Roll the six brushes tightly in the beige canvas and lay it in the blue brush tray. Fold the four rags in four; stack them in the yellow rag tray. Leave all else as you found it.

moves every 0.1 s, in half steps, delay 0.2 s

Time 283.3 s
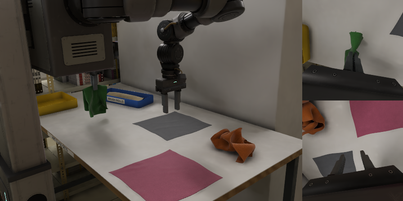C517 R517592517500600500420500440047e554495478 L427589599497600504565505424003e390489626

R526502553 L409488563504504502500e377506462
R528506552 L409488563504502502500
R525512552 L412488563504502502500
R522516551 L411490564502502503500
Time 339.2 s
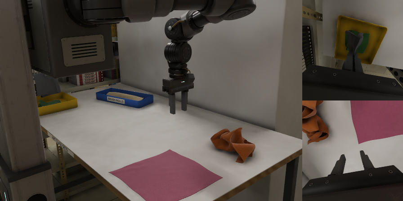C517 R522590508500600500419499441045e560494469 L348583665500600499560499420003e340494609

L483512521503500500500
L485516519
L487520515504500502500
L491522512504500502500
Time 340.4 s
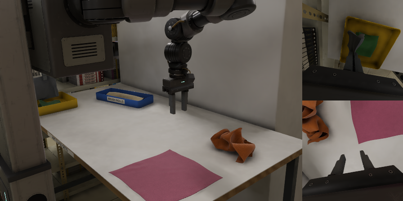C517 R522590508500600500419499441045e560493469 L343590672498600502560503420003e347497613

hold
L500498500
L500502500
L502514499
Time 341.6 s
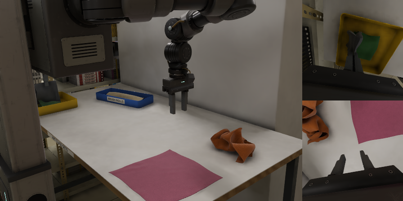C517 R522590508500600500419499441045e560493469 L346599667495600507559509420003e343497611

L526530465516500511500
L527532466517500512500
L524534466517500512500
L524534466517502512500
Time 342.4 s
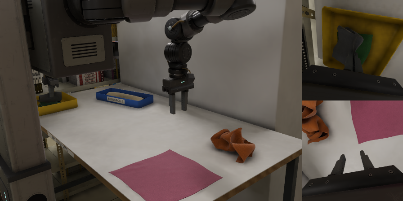C517 R522590508500600500419499441045e560493469 L356611654480594527556534424003e340497609

L514528479513500510500
L512524483512500509500
L510520487509500505500
L507516489506500505500
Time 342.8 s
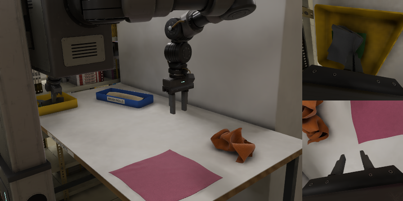C517 R522590508500600500419499441045e560493469 L359617650473589536553545428003e345501612

L505512491504500505500
hold
hold
hold
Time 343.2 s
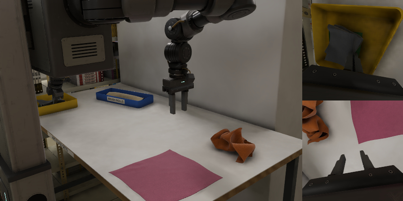C517 R522590508500600500419499441045e560493469 L361621648470587540552550430003e350504614

hold
L500500500500500500511
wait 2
L500498500
L500498500500500500508
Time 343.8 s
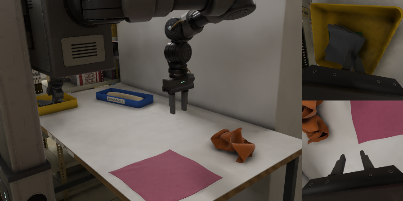C517 R522590508500600500419499441045e560494469 L361621648470587540552550430014e350504614

L502496496
L504496495500500500504
L505494491499500498500
L509490488498500497500
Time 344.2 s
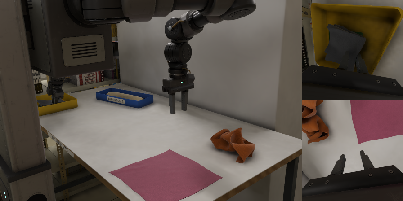C517 R522590508500600500419499441045e560494469 L361620648470587540552550430022e350504614

L511482484495500496500
L514476482494500495504
L512468483489500493500
L512462483488500491500
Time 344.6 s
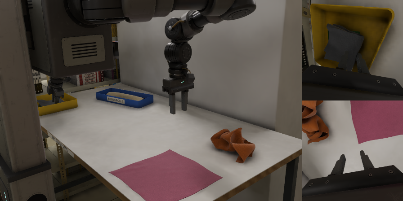C517 R522590508500600500419499441045e560494469 L363618645472588538552548429026e348503613

L511452484487500490500
L513446485486500488505
L515440481483500488500
L515444481484500489500
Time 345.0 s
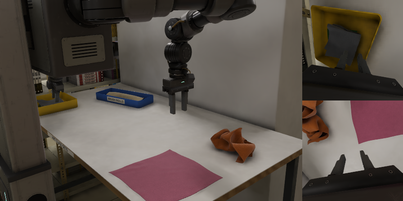C517 R522590508500600500419499441045e560494469 L365611642477592532555539426030e342498610

L510462487489500493500
hold
hold
hold
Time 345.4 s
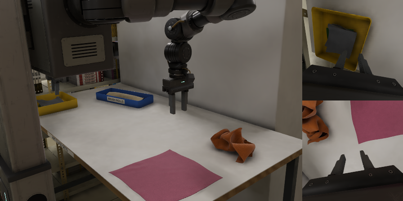C517 R522590508500600500419499441045e560494469 L368601639484596523557528423035e335494606

hold
B500500498
B500500489
B500500473
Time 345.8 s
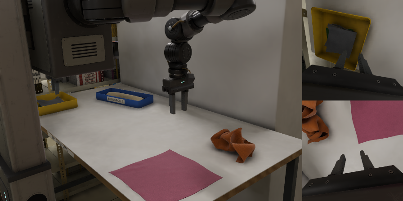C517 R522590508500600500419499441045e560494469 L368601639484596522557528423035e335494605

R503500498 L503498500 B500500454
B500500441
R504502495 L506498498 B500500433
L504498499 B500500432
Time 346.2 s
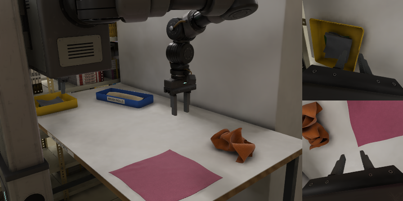C517 R524590501500600499415500447045e559493459 L379601642485596523552527419035e345494611

L502500499 B500500436
B500500445
R498498501 L497500500 B500500460
L496500501 B500500479
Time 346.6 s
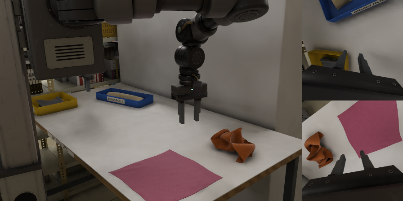C517 R529590480499600500407499464045e555494433 L414601647490596526535528411035e374494623

R500498503
L494500502
L496500501
hold
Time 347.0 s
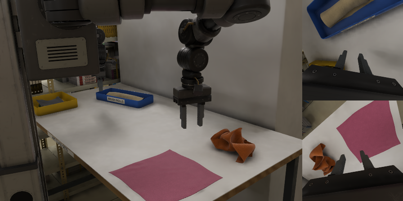C517 R530590471499600500404499471045e552494422 L427600647492596526528528408035e386494626

hold
L504498495
L512498476499494498500
L524498453495486496500
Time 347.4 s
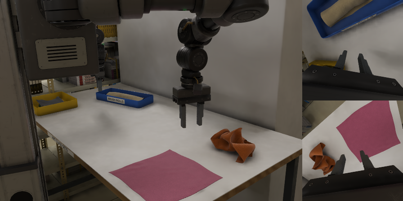C517 R529590472500600500404499471045e552493423 L426601647492596526528528408035e385494626

L539498427491480495500
L550498408489474493500
L556498399489472493500
L556498399489472493503
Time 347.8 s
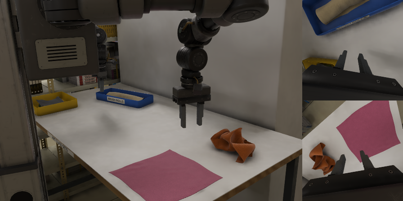C517 R529590472500600500404500471045e552493423 L430600639492597523536524410035e388495627

L554498400488472494500
L553498398487472493500
L553496398488472491500
L553496398489472493500e575520508
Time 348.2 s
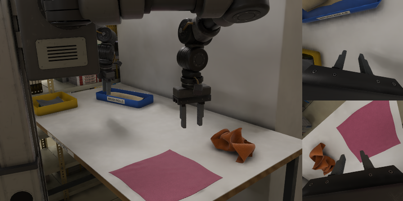C517 R530590472500600500404499471045e552493423 L441600619493599515553516417038e399499629

L554496397489472493500e585520505
L556498399489472493500e591522500
L553500398489470493500e594528493
L550502398491468495500e606528486
